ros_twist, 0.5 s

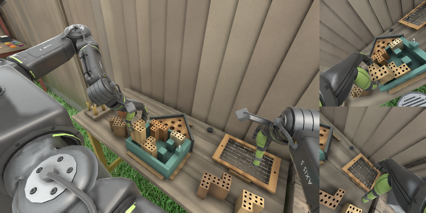R 473 -433 190, -1 -1 -100, 98 18 -2, 96, tips 15 -12 123, 21 106 124, 4 106 125, -13 107 122, -28 104 102. L 347 -25 153, 0 -4 -100, -100 2 0, 53, tips 15 -13 124, 24 -81 125, 6 -81 125, -10 -42 56, -22 -41 51. Base. Camera 35 -377 593, 63 48 -60, 61 -79 1

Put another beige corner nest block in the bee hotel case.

right_twist: {linear: {x: 0.000, y: 0.000, z: 0.000}, angular: {x: 0.00, y: 0.00, z: 0.00}}
right_gripper: {position: 0.096}
right_thumb: {thumb_x: 0.000, thumb_y: 0.000, thumb_z: 0.000}
right_index: {index_x: 0.000, index_y: 0.000, index_z: 0.000}
right_middle: {middle_x: 0.000, middle_y: 0.000, middle_z: 0.000}
right_ring: {ring_x: 0.000, ring_y: 0.000, ring_z: 0.000}
right_little: {little_x: 0.000, little_y: 0.000, little_z: 0.000}
left_twist: {linear: {x: 0.000, y: 0.000, z: -0.025}, angular: {x: 0.00, y: 0.00, z: 0.00}}
left_gripper: {position: 0.038}
left_thumb: {thumb_x: -0.002, thumb_y: -0.001, thumb_z: 0.000}
left_index: {index_x: 0.000, index_y: 0.000, index_z: 0.000}
left_middle: {middle_x: 0.001, middle_y: 0.000, middle_z: 0.002}
left_ring: {ring_x: 0.001, ring_y: -0.003, ring_z: -0.002}
left_little: {little_x: -0.002, little_y: -0.004, little_z: -0.002}
cmd_vel: {linear: {x: 0.000, y: 0.000}, angular: {z: 0.000}}
